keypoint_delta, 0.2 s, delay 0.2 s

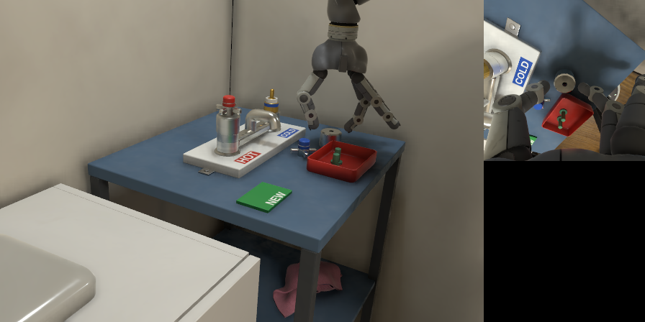R 209 311 998, 0 100 0, 100 0 -7, 54, tips 0 -40 176, 30 124 157, 0 37 178, -30 125 157. Base. Camera 369, 2 38 92, 100 -4 0

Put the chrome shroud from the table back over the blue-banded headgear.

R500524499496500501505500501t500500500i500501500m500500500r500500500 B500500500
